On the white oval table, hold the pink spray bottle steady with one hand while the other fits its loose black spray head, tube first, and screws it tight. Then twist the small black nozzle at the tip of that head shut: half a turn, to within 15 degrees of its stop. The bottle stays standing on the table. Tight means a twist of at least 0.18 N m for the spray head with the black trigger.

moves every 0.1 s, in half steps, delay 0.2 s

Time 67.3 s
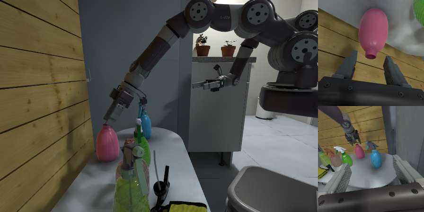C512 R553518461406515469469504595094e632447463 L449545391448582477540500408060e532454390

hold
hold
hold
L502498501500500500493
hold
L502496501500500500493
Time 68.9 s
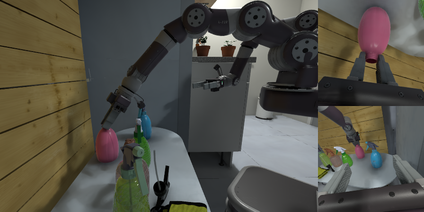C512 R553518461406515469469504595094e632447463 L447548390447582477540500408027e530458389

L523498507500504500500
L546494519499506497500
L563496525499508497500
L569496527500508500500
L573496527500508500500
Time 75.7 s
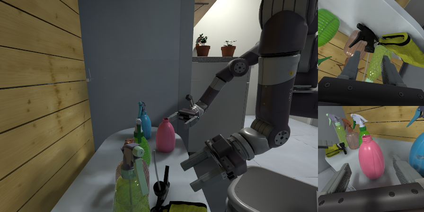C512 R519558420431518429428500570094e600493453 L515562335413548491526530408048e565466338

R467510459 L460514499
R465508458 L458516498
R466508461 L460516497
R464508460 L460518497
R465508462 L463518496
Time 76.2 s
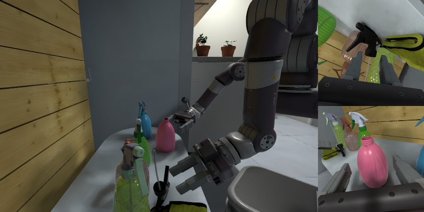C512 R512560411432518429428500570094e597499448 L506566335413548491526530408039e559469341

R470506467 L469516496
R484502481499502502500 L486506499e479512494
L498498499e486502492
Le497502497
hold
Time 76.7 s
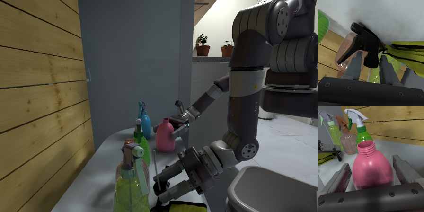C512 R503562402431517429428500570094e595507442 L497570334413548491526530408039e553474342

hold
hold
R502496501500500500495 L500498500500500500495
hold
R502498501500500500495 L502498501499500502495
hold
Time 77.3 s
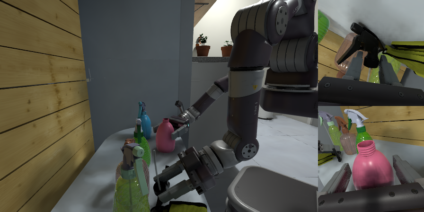C512 R503562402431517430429500570091e595507442 L497570334413548491526530408034e553474342

R500498500500500500495 L502498501500500500495
hold
R503498499500500500495 L503498499500500500495
L503498499500500500504
R502498501500500500495 L506484500
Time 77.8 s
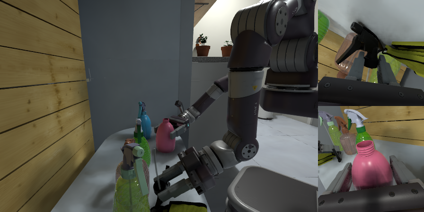C512 R503562403431517430429500570081e595507442 L497570334412547491526530408031e553475342

R502498501500500500504 L516456504
L520438508490506504500
L523434513471514514500
L518440520455520521500
L510446530447526524500
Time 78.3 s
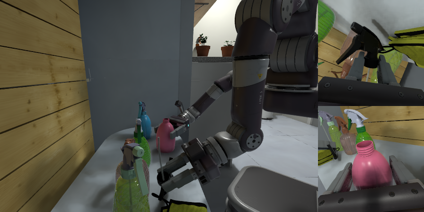C512 R503562402431517430429500570080e595507442 L500563335412547491524527407030e556467342

L505450536445528525500e501512503
L503452542442528526500e492514499
L501454546442528526500e491516501
L500454548444528527500e494514504
L499456551444528527500e490514503
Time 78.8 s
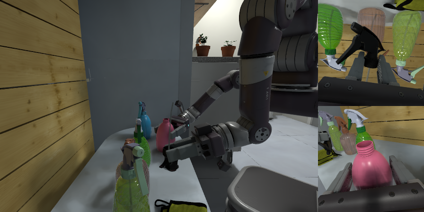C512 R503562403431517430429500570080e595507442 L503548343403523495501482402030e558467344

L500456554443526529500e491514505
L500456554444524532500
L502458555444524532500e495510507
L501460556444524532500e490508504
L503462557445522534500
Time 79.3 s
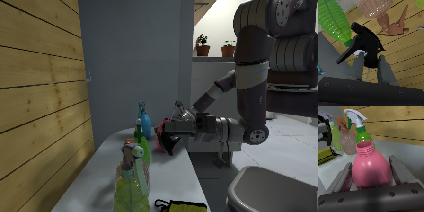C512 R503562403431517430429500570080e595507442 L503537357401500512491432427030e556469347

L503462557447520537500
L505462558446520539500e496502511
L505466558448520538500e488500508
L504468555451518541500
L506468556452518543500
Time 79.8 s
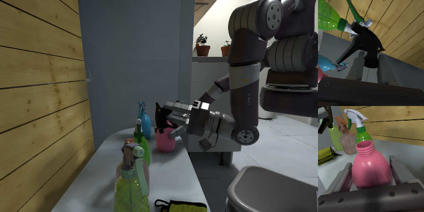C512 R503562403431517430429500570080e595507442 L503527373409481537509404472030e555470350

L506470556452518543500
L507472557454516546500e492494514
L508474555457516549500e482494512
L508474555458514550500
L511474554460514553500
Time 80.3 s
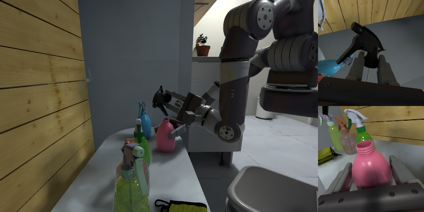C512 R503562403431517430429500570080e595507442 L504519389427470561546412512030e553469354

L512476550462514556500
L513478548466512558500
L512480546469512556500
L512484541471510557500
L510490530476508549500
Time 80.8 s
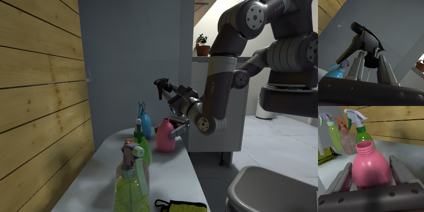C512 R503562403431517430429500570080e595507442 L507513403453465581584455530030e552468359

L508494518483506538500
L504496510488504525500
hold
hold
hold
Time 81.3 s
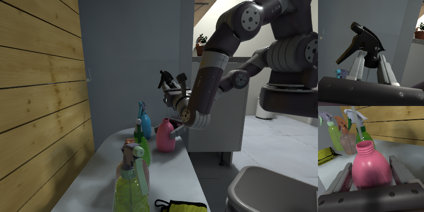C512 R503562403431517430429500570080e595507442 L509511411473467591596499528030e552468362

hold
L500510500501500498500
L500520500500500496500
L498524499
L499528497
L498542495
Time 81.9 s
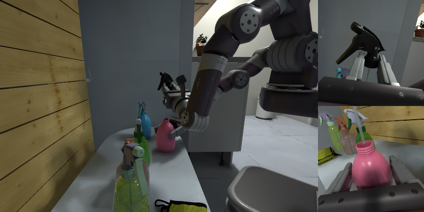C512 R503562403431517430429500570080e595507442 L508513411473468591596498528030e551470362

L497554492
L497560492
L498560495498498499500
L497554501486498497500
L499548508477500493500
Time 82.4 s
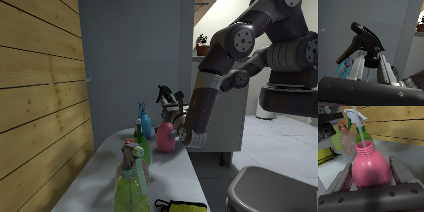C512 R503562403431518430429501570080e595507442 L507526409473468591596498528030e547482360

L500542506475500492500
L502538501479500494500
L503522499488500497500
hold
hold
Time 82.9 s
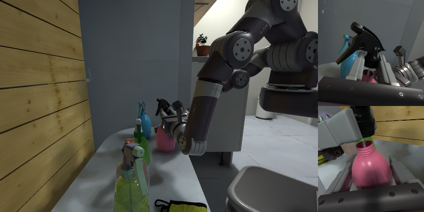C512 R503562403431517430429500570080e595507442 L506541410472486595596498528030e547485359

hold
L502504505
L501510509500502500500
L500508506
L502504501
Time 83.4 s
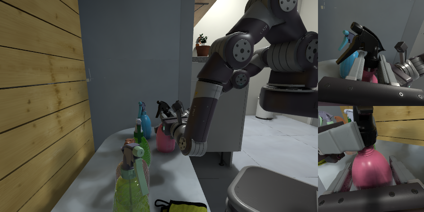C512 R503562403431517430429500570080e595507442 L506542410472486595596498528030e547486359

L504502495
L506502490503500499500
L506502490510500502500
L505504493517500505500
L504506495522498504500
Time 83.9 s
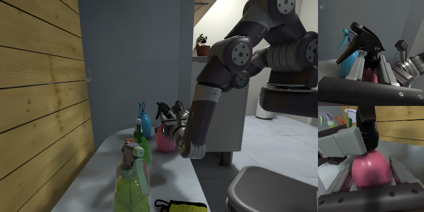C512 R503562402431517429428500570080e595507442 L506543410473484595596498527030e546488359

L504508495520498504500
L504508495510500502500
R500498500 L503508497501500498500
hold
hold
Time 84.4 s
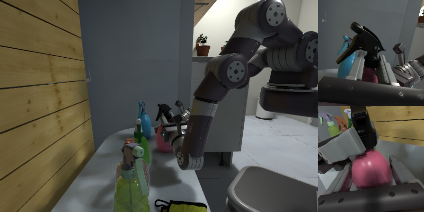C512 R503562402431517430429500570080e595507442 L506543410474467591596499527031e545498360

L503498497
L503488497
L503486499
hold
L502496501
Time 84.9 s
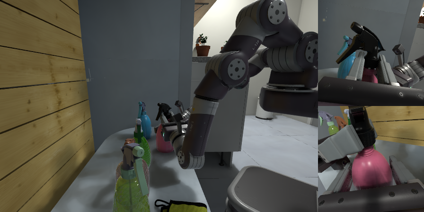C512 R503562402431517430429500570080e595507442 L506542409473468591596498528030e546497360

hold
hold
L502498501494500500500
L499498502488500497500
L499498504484500496500
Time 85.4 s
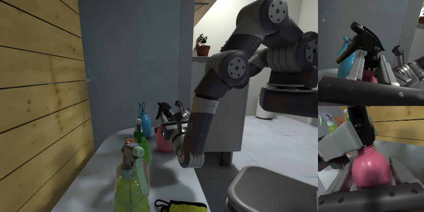C512 R503562402431517430429501570080e595507442 L506541409473468591596498527030e546496360

L499498502484500496500
L499500502484500496500
L501500503486502497500
L502502501
L500504500
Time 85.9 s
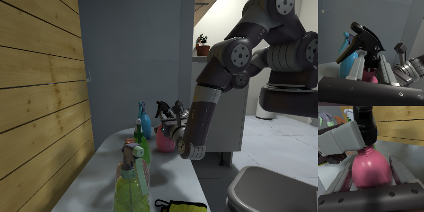C512 R503562402431517430429501570080e595507442 L506541410472483595596498528030e546489359

L500506500
L503504499
L504502495
L506500491
L506500491509500504500
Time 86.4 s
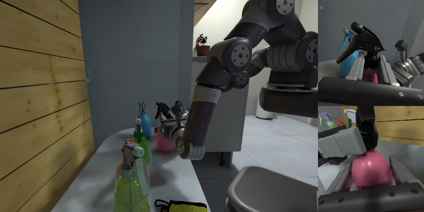C512 R503562402431517430429501570080e595507442 L506543410473484595596498527030e546489359

L504500495519500506500
L503500499523498507500
L503500499523498507500
L502500501516500504500
hold
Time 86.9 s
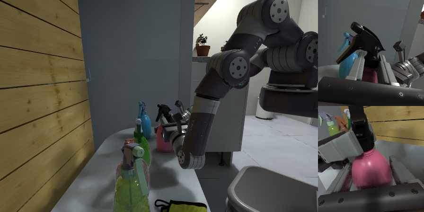C512 R503562402431517430429501570080e595507442 L506544408473470592596499527030e546496359

hold
hold
L500500500
L501502503
L501504503
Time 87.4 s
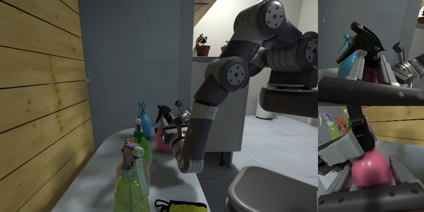C512 R503562403431517430429501570080e595507442 L506544408474466590596498527030e545500360

L502504501
hold
hold
hold
hold
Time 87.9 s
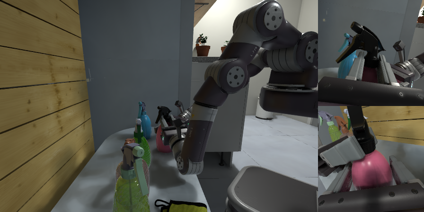C512 R503562403431518430429501570080e595507442 L506545409474466590596498527031e545501360

hold
hold
hold
hold
hold
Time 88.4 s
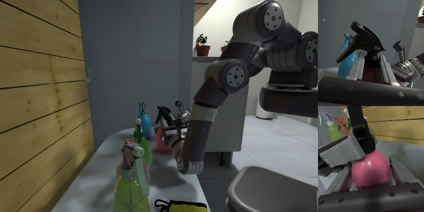C512 R503562403431518430429501570080e595507442 L506545409474466590596498527030e545501360

hold
hold
hold
hold
hold
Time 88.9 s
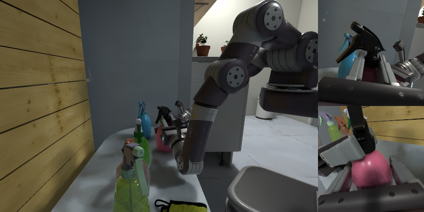C512 R503562403431518430429501570080e595507442 L506545409474466590596498527030e545501360

hold
hold
hold
L502500501498500499524
hold
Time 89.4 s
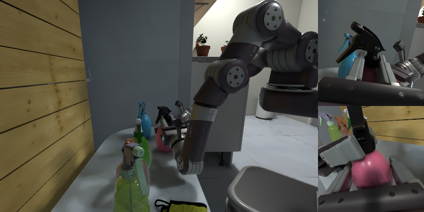C512 R503562403431518430429501570080e595507442 L506545409474466590596498527030e545501360

hold
hold
hold
Le486498497
Le472492495
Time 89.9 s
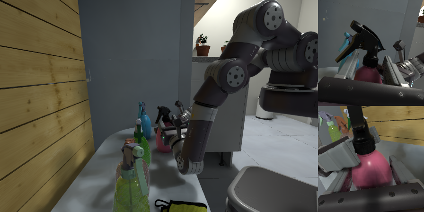C512 R503562402431517430429501570080e595507442 L506545409474466590596498527054e545501360

Le468492494
Le470494494
L504498495
L510506474
L515514452501498496500
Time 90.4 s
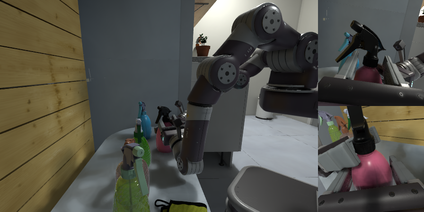C512 R503562402431518430429501570080e595507442 L506545409474466590596498527054e539499359

L508510447511490468500
L498502452519480436500
L487494456529476423500
L480488458536474420500
L473480461540474421500
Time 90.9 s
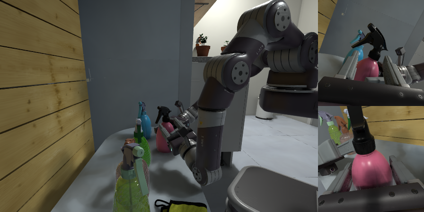C512 R503562402431517430429501570080e595507442 L507548396454469584587465535054e542499350

L467476463544476423500
L466474467547476426500
L464472471551474428500
L467472476552474428500
L469472481553474431500
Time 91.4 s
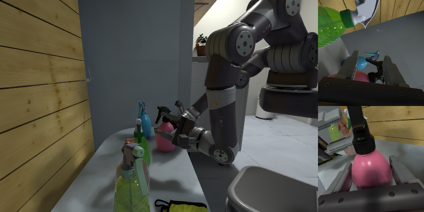C512 R503562402431517430429501570080e595507442 L498542386420489559529406521054e541484349

L471472486555470434500
L476472490556468436500
L479470494557464439500
L482470497556460441500
L487472501555458442500
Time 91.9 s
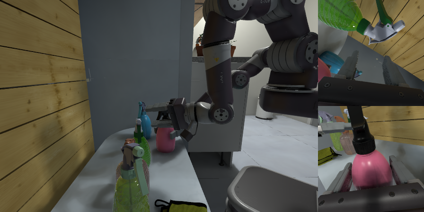C512 R503562402431517430429501570080e595507442 L490535382409521536467411468054e541458358

L491472505557454443500
L497472507556450445500
L504476512553446448500
L510480517552444450500
L516484524551444449500
